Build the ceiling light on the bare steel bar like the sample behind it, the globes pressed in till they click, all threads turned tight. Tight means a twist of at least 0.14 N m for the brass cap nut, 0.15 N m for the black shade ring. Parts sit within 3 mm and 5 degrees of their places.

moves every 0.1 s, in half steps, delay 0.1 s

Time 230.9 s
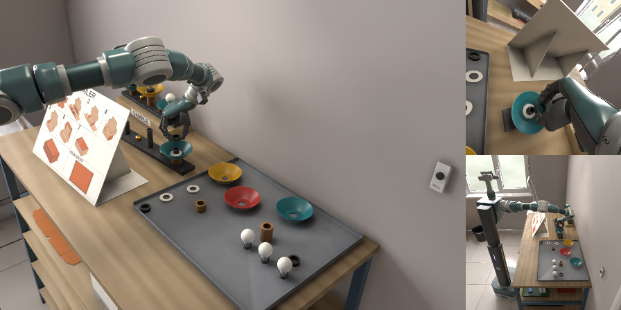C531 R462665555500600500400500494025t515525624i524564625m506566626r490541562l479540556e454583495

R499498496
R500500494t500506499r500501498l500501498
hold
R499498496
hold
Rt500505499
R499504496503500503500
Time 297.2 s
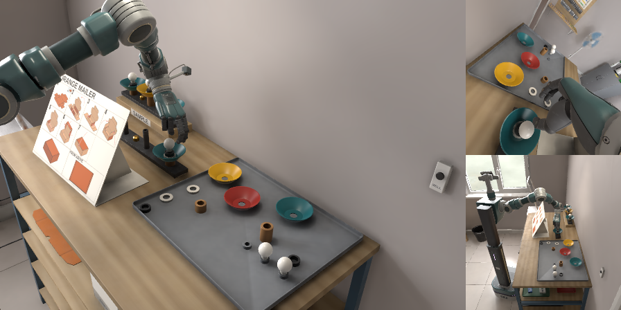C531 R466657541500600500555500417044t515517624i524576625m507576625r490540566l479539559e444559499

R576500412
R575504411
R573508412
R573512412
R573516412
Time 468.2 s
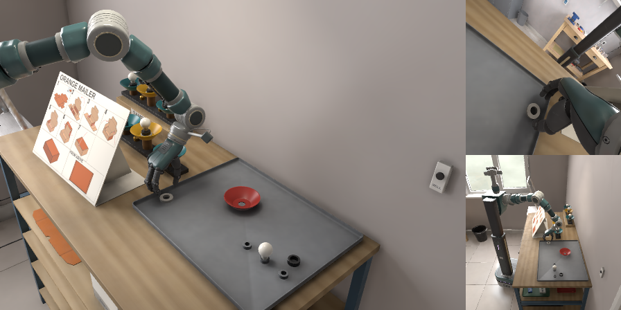C531 R460682508500600500427500432052t515513625i524580625m506580625r490541566l479539560e429571505

hold
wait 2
R496498501
R494500503
R494500503
hold
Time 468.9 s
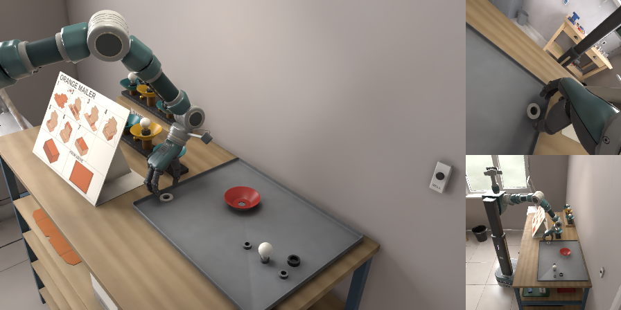C531 R459682508500600500427500431052t515513625i524580625m506580625r490541566l479539560e429571505

R496498501
hold
hold
R499506499
R500518500
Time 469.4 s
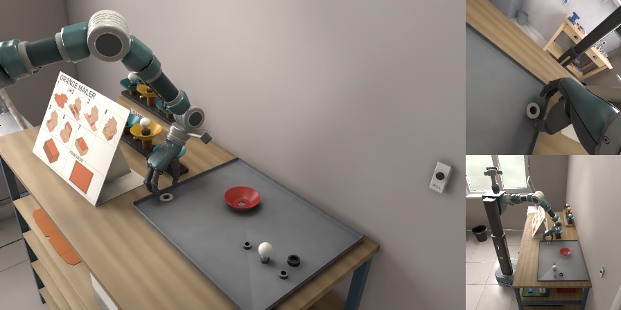C531 R459682508500600500427500431052t515513625i524580625m506580625r490541566l479539560e429571505

R500532500e506536511
R499540499
R499536499
R497524500
R497510500
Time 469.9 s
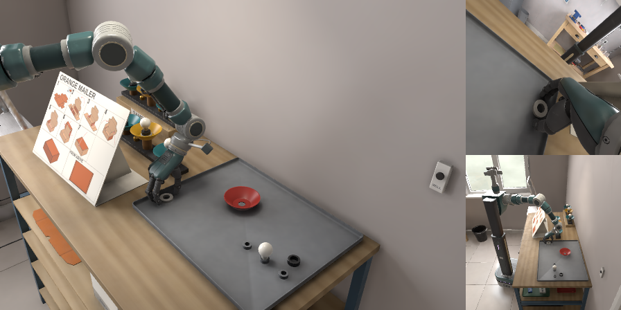C531 R460690508500600500427500432052t514513624i524580625m506580625r490541566l479539560e430578508

Rt501500500
hold
Rt502500500m500501501
Rt502503500i500498500m500499500
R496504501t501505500i500495500m500496500
R496502501
Ri500495500m500496500
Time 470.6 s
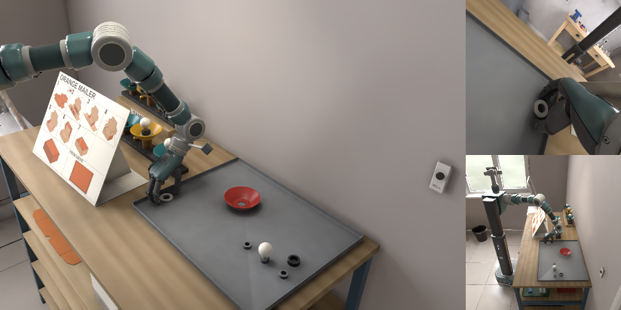C531 R460690508500600500427500431051t514513624i524579625m506579625r490541566l479539560e430578508

Rt501505500i500495500m500496500
Rm500496500
R494502500499498501500t501500500i500496500m500496500
Ri500495500m500496500
Rm500496500
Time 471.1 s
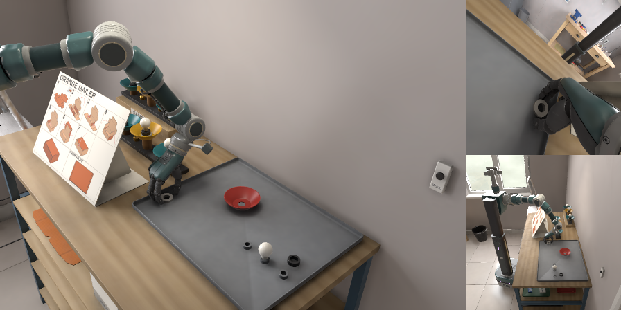C531 R460690508501600500427500431043t514515624i524573625m506573625r490541566l479539560e430578508

Ri500496500m500496500
Ri500495500m500496500
Rm500496500
Ri500495500m500496500
Ri500495500m500496500
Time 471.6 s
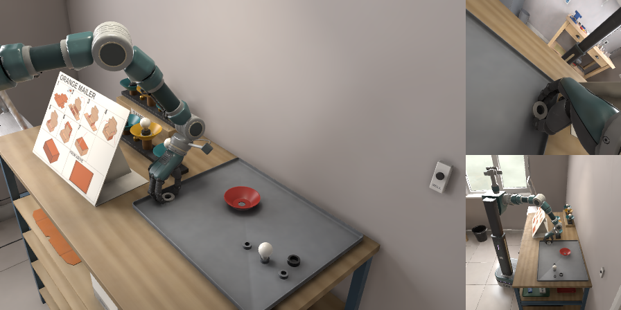C531 R460690508500600500428500431037t515515624i524567625m506566625r490541566l479539560e430578509

Ri499495500m500496500
R496500501i499495500m500501500
Ri499494500
R497500500i500494500
Rt500507500i500498499m500497500r500500499
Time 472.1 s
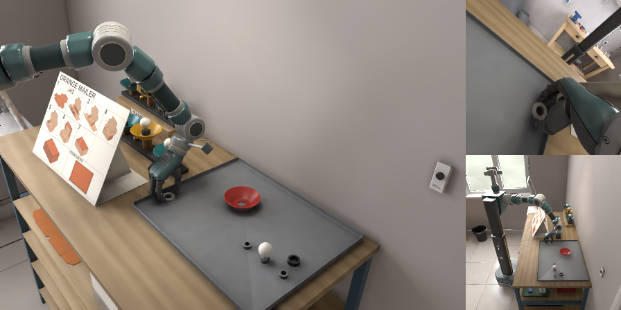C531 R460690508500600499428499431035t515514624i524563626m506565625r490541566l479539560e430578509

Rt501511499i500498498m500495499r500500497l501500497
R496498501
R494488500t501510499i499496499m500496499r500500497
R497474500i499495499m500495499r500500497l500500497
R501448504
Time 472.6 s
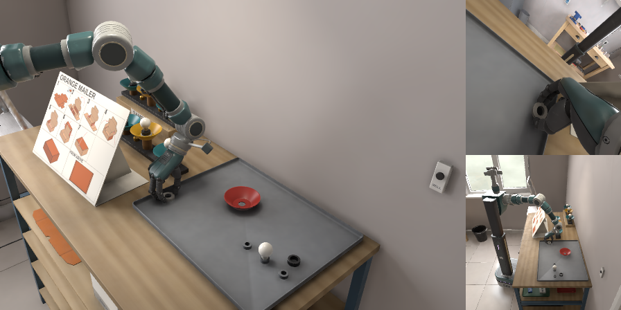C531 R460690508500600500428500431031t515517624i524562625m506564625r490540563l479539557e430577508

R506428514501504499500r500500497
R519418532500510500500r500500497l500501498
R533420552500516500500
R539424569500522500500
R535428576500524500500t500509499i499496499r500501499l500501499
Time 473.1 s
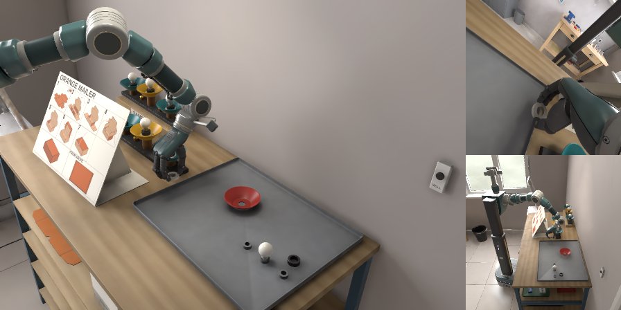C531 R464672514500600500424500436031t515516624i524561625m506563626r490540559l479540553e428569505

R518434585500528500500
R500440589500530500500
R476452594500532500500m500495498r499501499
R455466593500534500500
R438476590500534500500
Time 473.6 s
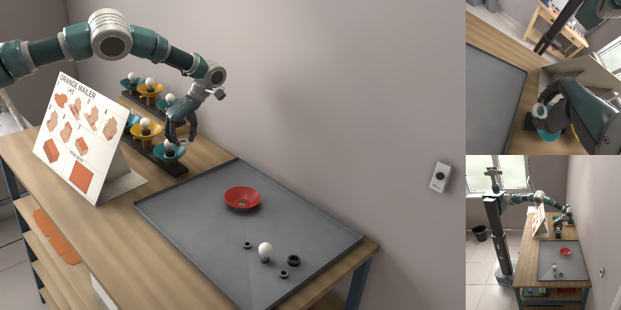C531 R467655539500600499408500460031t515516624i524561625m506563626r490542558l478541552e427571512

R429484585500532500500e499498504
R425488583503532500500
R425490581503532500500
R424492579501532501500
R424492579500532500500
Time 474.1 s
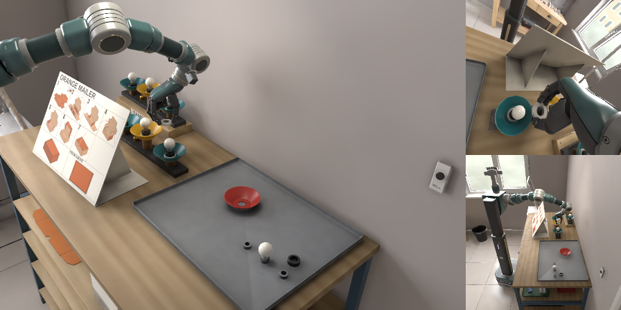C531 R451651559500600500401500485031t515516624i524561625m506563626r490542558l478541552e427568512

R424494582500532500500
R422494581501532501500
R422496578501532501500
R421498576501530499500
R421502576501530499500
